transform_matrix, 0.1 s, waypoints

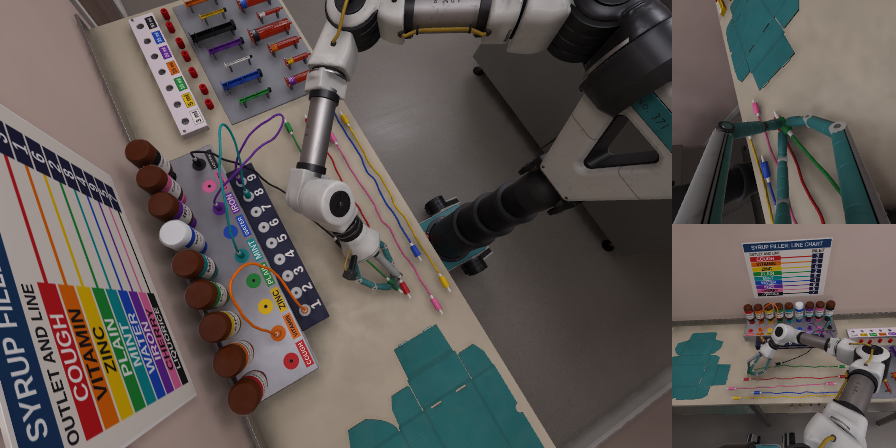R 435 18 42, -28 65 -70, 28 -64 -71, 9, tips 0 -9 198, 10 4 199, -12 4 199. Base. Camera 624 -16 784, -18 -20 -96, -88 48 7
matrix: 0.919 0.277 -0.282 0.435 0.395 -0.644 0.655 0.018 -0.001 -0.713 -0.701 0.042; gripper: 0.009; thumb: 0.000 -0.009 0.198; index: 0.010 0.004 0.199; middle: -0.012 0.004 0.199
base: 0.000 0.000 0.000

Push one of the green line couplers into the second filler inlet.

matrix: 0.918 0.277 -0.284 0.436 0.396 -0.644 0.655 0.016 -0.001 -0.714 -0.700 0.050; gripper: 0.000; thumb: 0.000 0.001 0.195; index: -0.007 -0.004 0.191; middle: 0.006 -0.004 0.192
